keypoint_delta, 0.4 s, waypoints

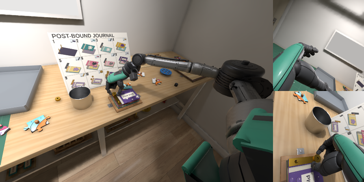R -59 386 416, 1 100 -2, -100 1 4, 12, tips 17 29 125, 15 66 125, 7 44 70, -10 41 63, -21 41 56. L -470 153 -114, 17 14 98, 89 41 -21, 96, tips 15 12 123, 21 -106 124, 4 -106 125, -13 -107 122, -28 -104 102. Base. Head -37 29. Camera 439, 10 64 76, 99 -15 0

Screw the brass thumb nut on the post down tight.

R500500500492500500508500500t482506500i516494500m500500500r500500500l501500499 L500500500 B500500500
